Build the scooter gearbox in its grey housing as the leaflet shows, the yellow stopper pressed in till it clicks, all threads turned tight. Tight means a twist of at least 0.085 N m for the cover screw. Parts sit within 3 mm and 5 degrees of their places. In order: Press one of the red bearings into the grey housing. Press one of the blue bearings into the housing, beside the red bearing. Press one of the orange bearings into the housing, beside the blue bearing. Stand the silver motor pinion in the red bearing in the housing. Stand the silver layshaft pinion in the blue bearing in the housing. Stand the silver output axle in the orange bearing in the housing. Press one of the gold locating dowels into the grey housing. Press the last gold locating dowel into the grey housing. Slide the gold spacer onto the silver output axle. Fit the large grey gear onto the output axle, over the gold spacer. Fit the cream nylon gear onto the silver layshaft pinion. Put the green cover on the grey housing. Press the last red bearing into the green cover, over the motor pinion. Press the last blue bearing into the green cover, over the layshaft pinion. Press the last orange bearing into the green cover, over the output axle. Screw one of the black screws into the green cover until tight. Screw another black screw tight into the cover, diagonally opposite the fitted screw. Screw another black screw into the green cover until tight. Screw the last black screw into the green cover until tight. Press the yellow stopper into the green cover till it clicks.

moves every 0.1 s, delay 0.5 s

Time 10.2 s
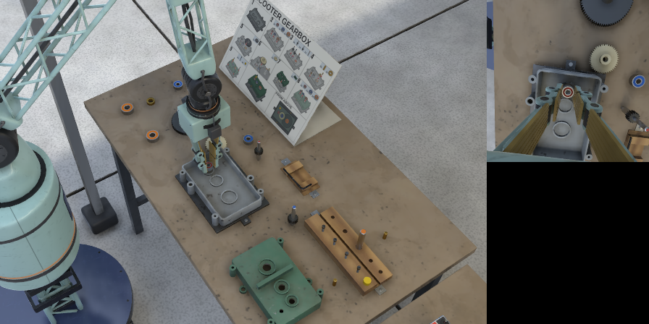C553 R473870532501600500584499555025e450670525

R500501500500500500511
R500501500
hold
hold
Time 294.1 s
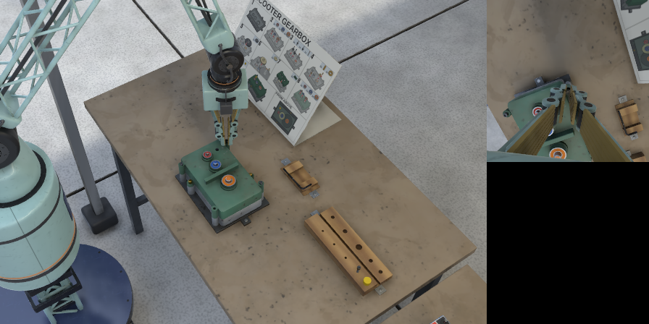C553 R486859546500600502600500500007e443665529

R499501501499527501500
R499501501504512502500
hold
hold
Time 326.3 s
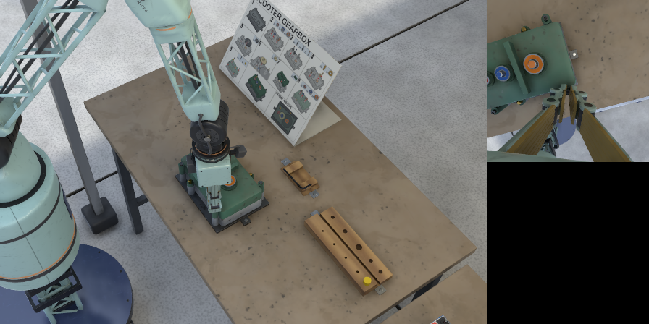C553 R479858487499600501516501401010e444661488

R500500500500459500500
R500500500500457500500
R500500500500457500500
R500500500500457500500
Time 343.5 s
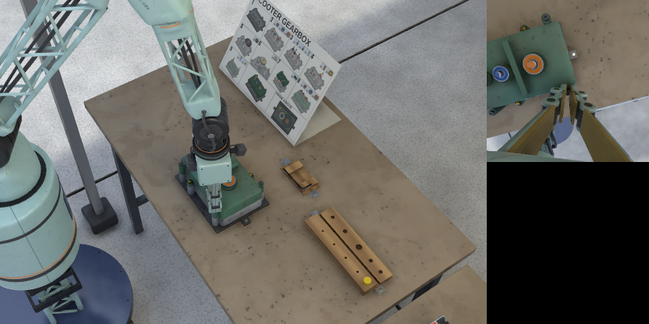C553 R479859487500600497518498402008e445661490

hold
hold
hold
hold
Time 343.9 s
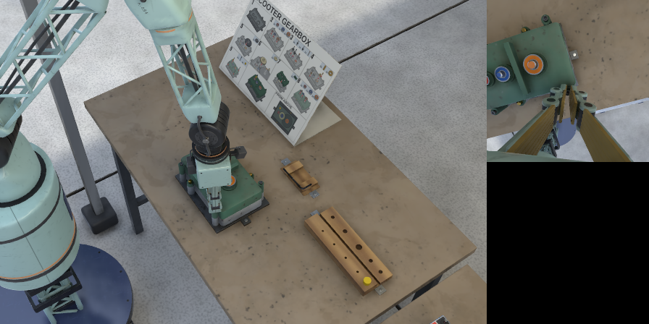C553 R479859487500600501516501401007e445661488

R500500500500498500500
R500500500500486500500
R500500500500470500500
R500500500500460500500
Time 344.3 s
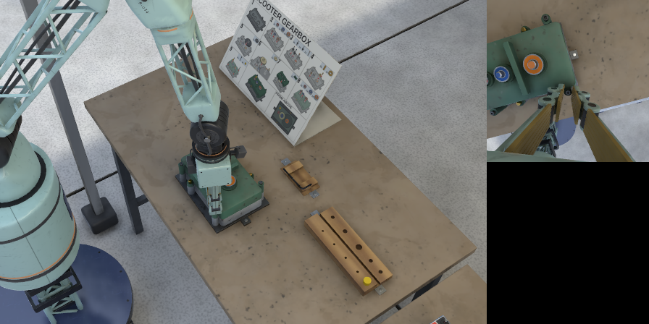C553 R479859487500600500516500401018e445662488

R500500500500457501500
R500500500500457501500
R500501500500457500500
R500501500500457500500
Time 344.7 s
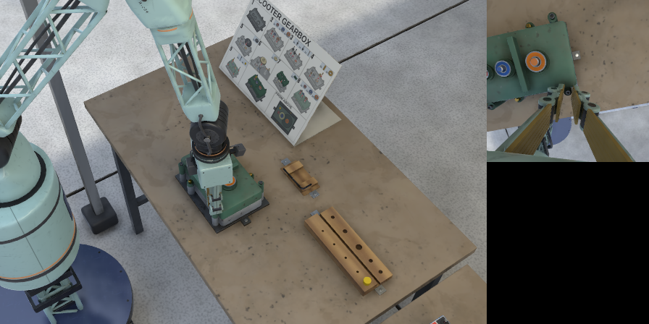C553 R479859487500600500530500405018e445662488

R500501500500457500500
R500501500500457500500
R500501500500457500500
R500501501500458501500
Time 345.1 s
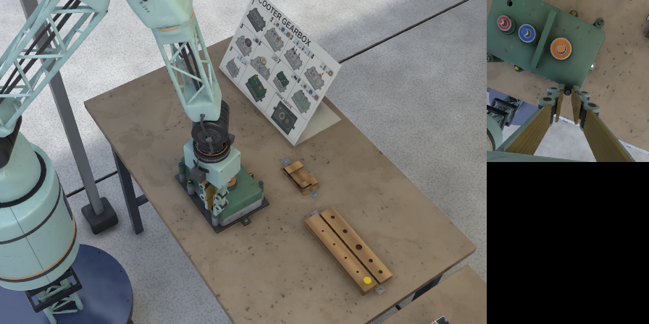C553 R479859487499600500581501441018e445662489

R500500500500458501500
R500501500500458500500
R500501500500459500500
R499501500500459500500
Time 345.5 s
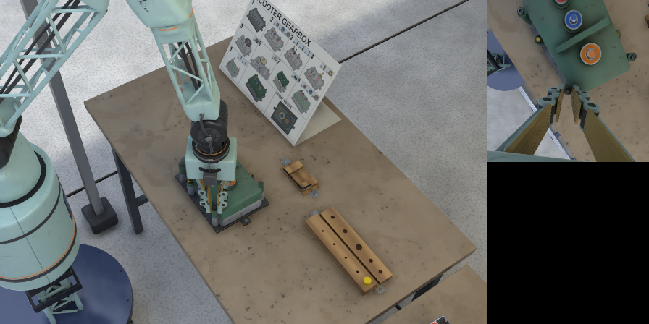C553 R479859487500600499600500494018e445662489

R500501500500459500500
R499501500500459500500
R500501500500459500500
R500500500500459500500
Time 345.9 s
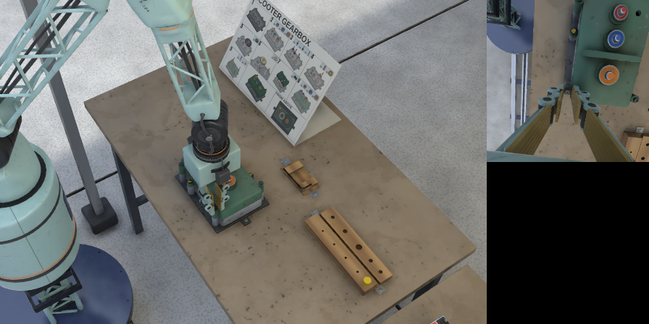C553 R479859487500600499580500560018e445662489

R499500500500459500500
R500500500500460500500
R500500500500460500500
R500500500500460500500
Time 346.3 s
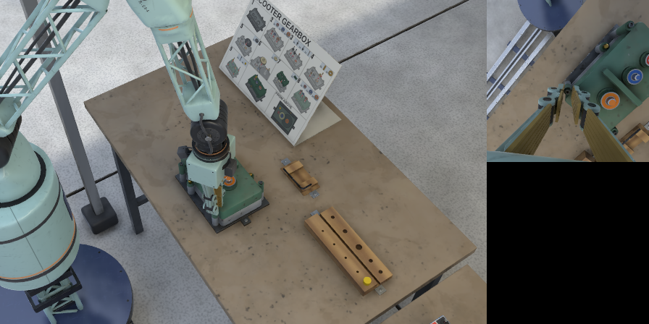C553 R479859488500600499531501595018e445662489

R500500500500461500500
R500500499500460500500
R500500500500460500500
R500500500500460500500
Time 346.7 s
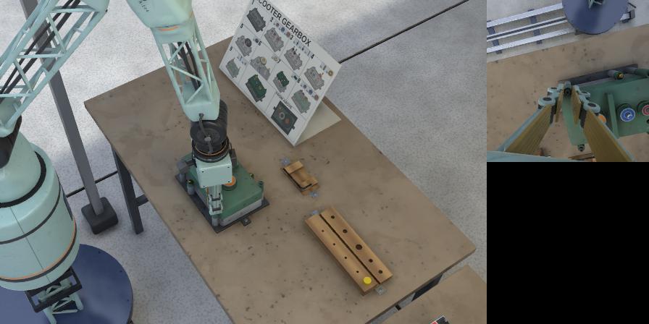C553 R479859488500600500478500598018e445662489

R500500500500461500500
R500500500500461500500
R500500500500460500500
R500500500500460500500
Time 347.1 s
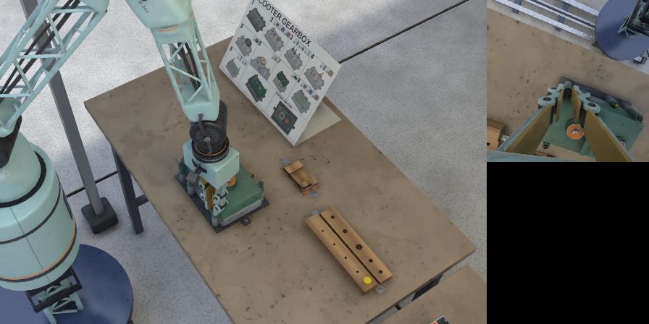C553 R479859487500600500422500562018e445661489

R500500500500461500500
R500500500500461500500
R500500500501461500500
R500500500501472500500
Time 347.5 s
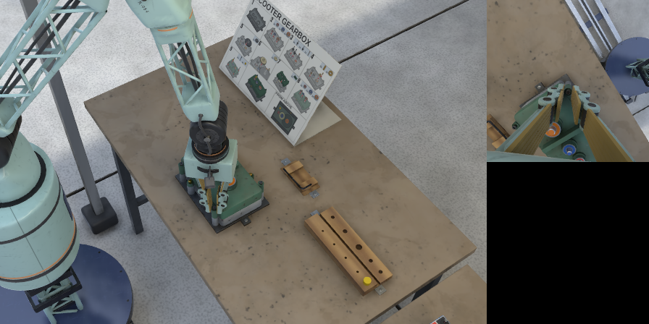C553 R479859487500600500401500516018e445661489

R500501500500488500500
hold
R500500500500500500483
hold
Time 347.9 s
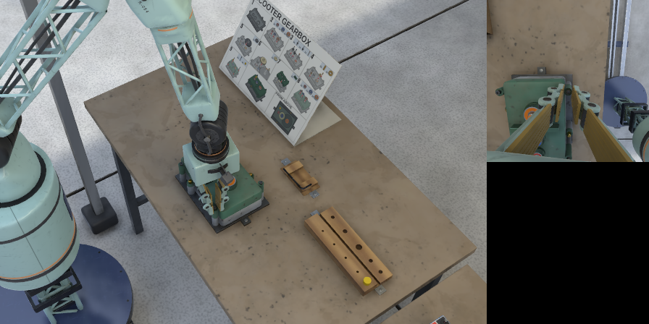C553 R479859487500600500413500451018e445661489

hold
hold
hold
hold
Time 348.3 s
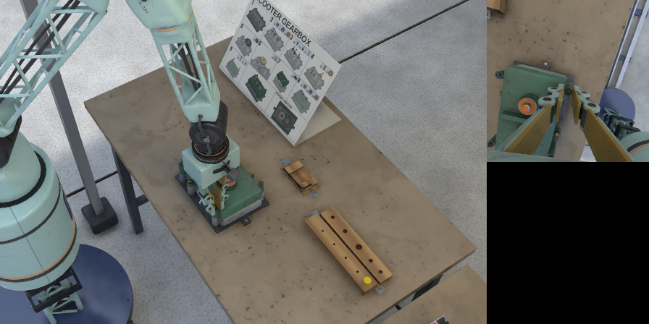C553 R479859487500600500423500436018e445662488

hold
R500500500500512500500
R500500500500528500500
R500500500500537500500
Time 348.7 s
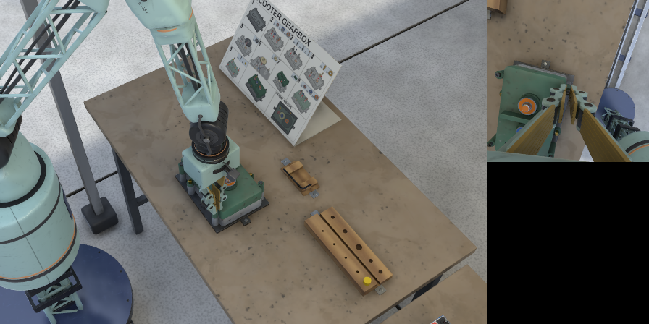C553 R479859487500600501423500436008e445662488

R501500500500539500500
R500500500500539500500
R500500500500539500500
R500500500500539500500
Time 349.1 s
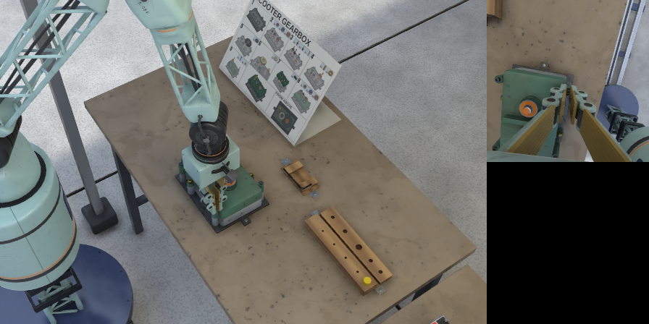C553 R479859487500600501416500446007e445662488

R500500500500538500500
R500500500499538500500
R500500500500539500500
R500500500500540500500
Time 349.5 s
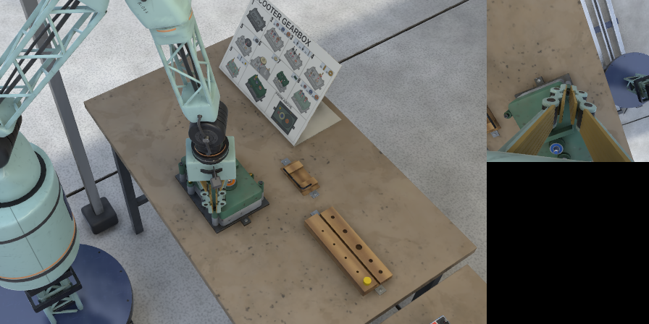C553 R479859487501600501400501501007e445661488

R500500500502540500500
R500500500500540500500
R500500500499540500500
R500500500500540500500
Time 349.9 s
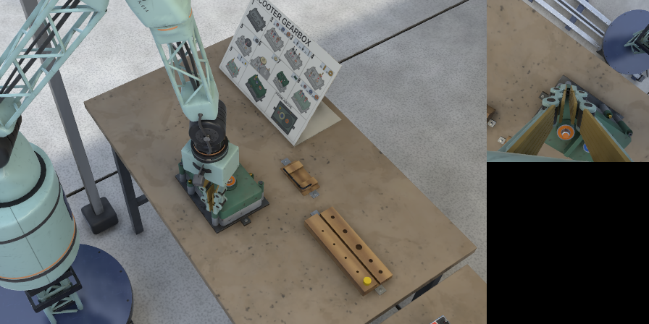C553 R479859487501600499416501555007e445661489

R500501500501541500500
R500501500500542500500
R500501500499541500500
R500501500500540500500
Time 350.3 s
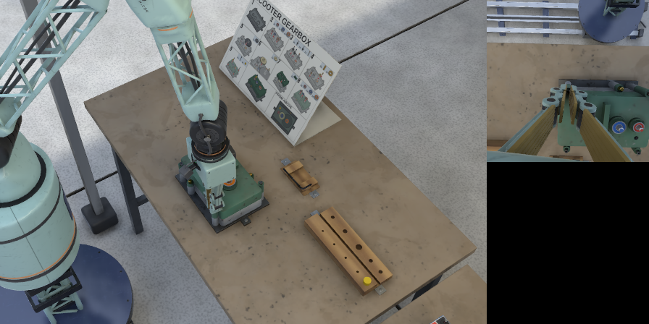C553 R479859487501600499461501592007e445661489

R500501500502542500500
R500501500500543499500
R500501500499543500500
R500501500500543500500
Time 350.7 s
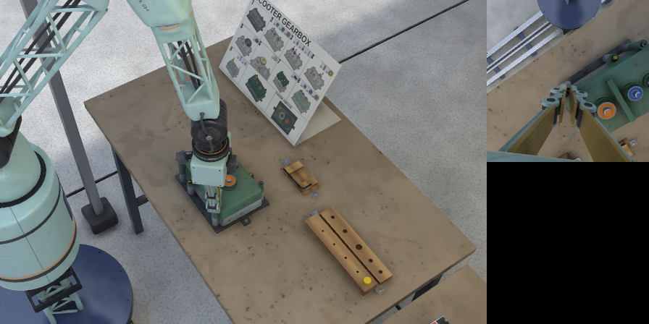C553 R479859487500600499514501599007e445661489

R500501500501543500500
R500501500500543500500
R500501500499543500500
R500501500501543500500
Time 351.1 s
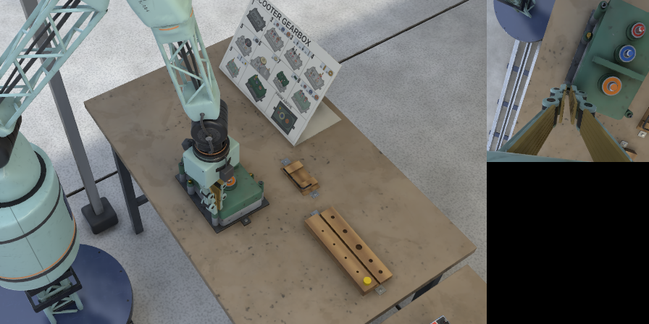C553 R479859487500600498574501568007e445662489

R500501500501544499500
R500501500500541500500
R500501500500526501500
R500501500500510500500
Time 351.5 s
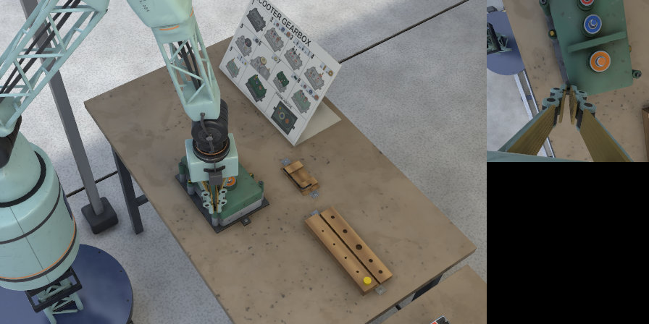C553 R479859487499600499598501519008e445662489

hold
hold
R500501500500500501511
hold
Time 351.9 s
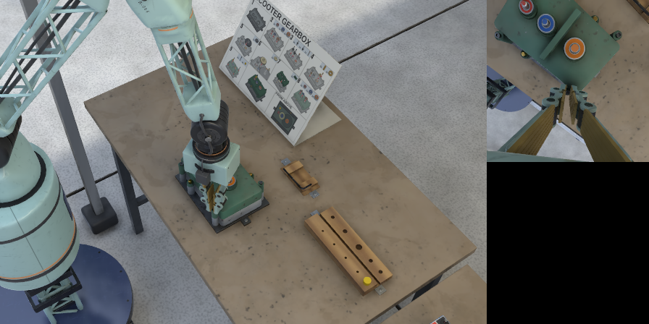C553 R479859487499600500589501455008e445662489

hold
hold
R500499500
R501490500
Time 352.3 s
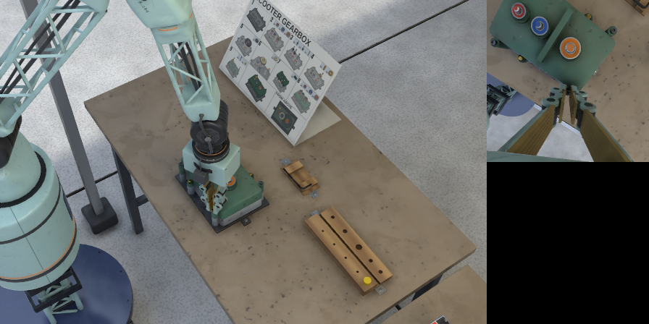C553 R479859487500600500587500451008e445661489

R503481498
R518482491500501500500
R536491483500502500521
R546501478500503501500
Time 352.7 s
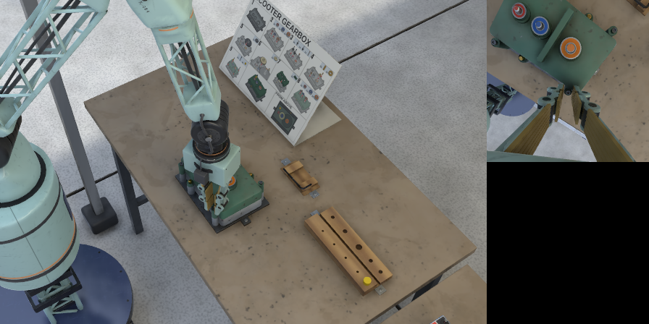C553 R479859487499600500587501451019e445662489

R548504477500503500500
R549506476500503499500
R548507477499503499500
R548507476499503498500
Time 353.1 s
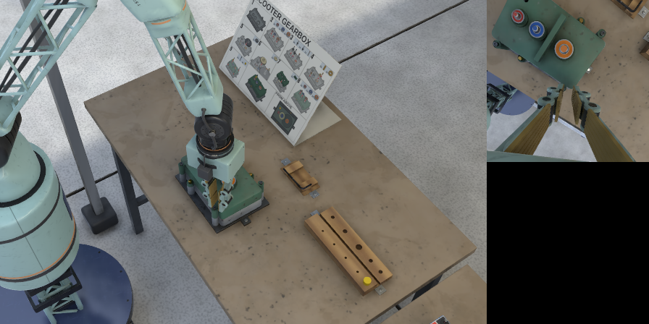C553 R484852485500600500587500450020e440658488

R548507477499503498500
R547506476499503498500
R548507477499503498500
R548507477499503498500
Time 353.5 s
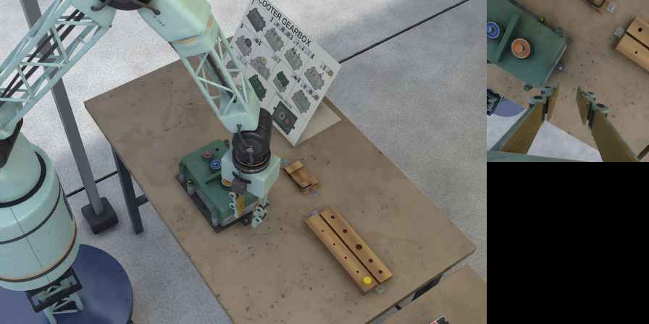C553 R502854477498600501585502447041e449665482

R549507476499503498500
R548508476499503497500
R548507477499503497500
R548507477
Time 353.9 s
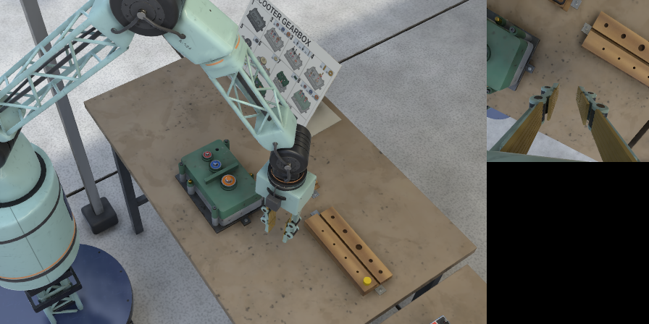C553 R524856466497600501582503443041e458674476

R548507477499503498500
R548508477499503498500
R547508478499503497500
R543509480499503497500
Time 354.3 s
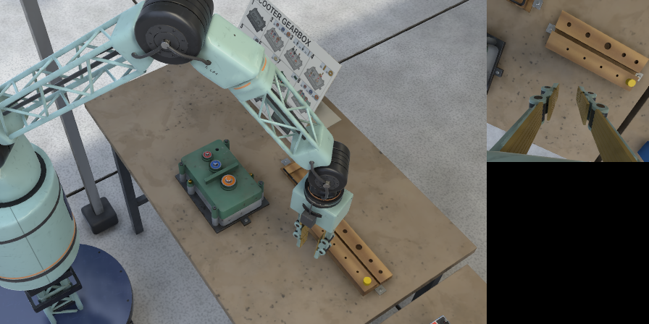C553 R545859455497600501579503439041e468686470

R536509483
R525508488
R515508493499501498500
R506504497
